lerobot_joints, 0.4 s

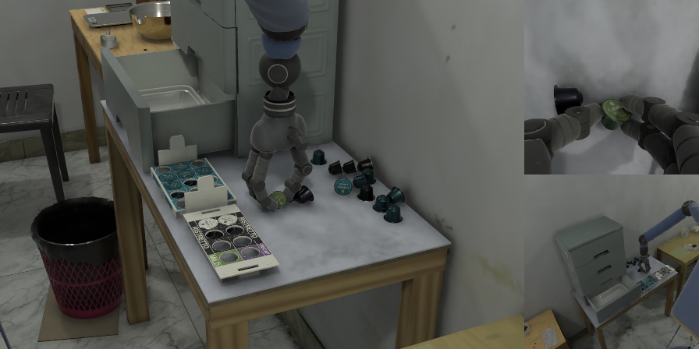R joints 89 35 -123 93 -57 -3 -37, 761 -242 10, 0 0 -100, -100 -9 0, 21, tips 0 -22 177, 15 22 178, -15 22 178. Torso joints 791. Base. Camera 224 -1342 695, 37 81 -46, 91 -42 0
{"j1.pos": 88.5, "j2.pos": 34.5, "j3.pos": -122.8, "j4.pos": 92.7, "j5.pos": -56.5, "j6.pos": -2.8, "j7.pos": -37.2, "grip.pos": 14, "thumb_x.pos": 0.0, "thumb_y.pos": -22.0, "thumb_z.pos": 176.6, "index_x.pos": 15.2, "index_y.pos": 21.7, "index_z.pos": 177.8, "middle_x.pos": -15.2, "middle_y.pos": 22.0, "middle_z.pos": 178.3, "t1.pos": 790.6, "forward.pos": 0.0, "left.pos": 0.0, "turn_left.pos": 0.0}

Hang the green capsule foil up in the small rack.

{"j1.pos": 88.8, "j2.pos": 34.7, "j3.pos": -122.6, "j4.pos": 93.1, "j5.pos": -56.9, "j6.pos": -2.7, "j7.pos": -37.0, "grip.pos": 10, "thumb_x.pos": 0.0, "thumb_y.pos": -19.8, "thumb_z.pos": 175.9, "index_x.pos": 15.2, "index_y.pos": 19.3, "index_z.pos": 177.7, "middle_x.pos": -15.2, "middle_y.pos": 18.8, "middle_z.pos": 177.0, "t1.pos": 790.8, "forward.pos": 0.0, "left.pos": 0.0, "turn_left.pos": 0.0}
